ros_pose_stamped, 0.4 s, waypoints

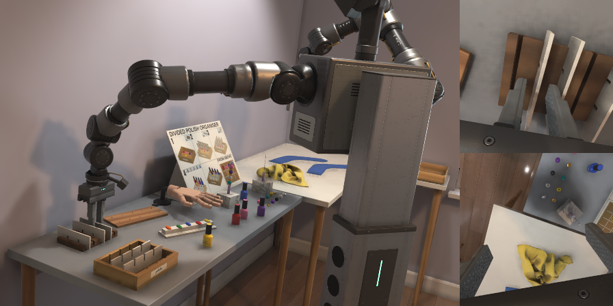R 516 -82 387, 0 0 -100, 26 97 0, 110. L 241 741 51, 0 0 -100, -67 74 0, 24. Base. Camera -1186 908 628, 90 -37 -23, -35 -93 10
right_pose: {position: {x: 0.5158, y: -0.0816, z: 0.3869}, orientation: {x: -0.130, y: -0.992, z: -0.002, w: 0.002}}
right_gripper: {position: 0.1100}
left_pose: {position: {x: 0.2413, y: 0.7408, z: 0.0505}, orientation: {x: 0.357, y: -0.934, z: 0.000, w: 0.002}}
left_gripper: {position: 0.0244}
base: {forward: 0.0000, left: 0.0000, turn_left: 0.000}

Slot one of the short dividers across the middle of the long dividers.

right_pose: {position: {x: 0.5155, y: -0.0821, z: 0.3870}, orientation: {x: -0.130, y: -0.992, z: -0.002, w: 0.002}}
left_pose: {position: {x: 0.2413, y: 0.7404, z: 0.0354}, orientation: {x: 0.359, y: -0.933, z: -0.001, w: -0.001}}
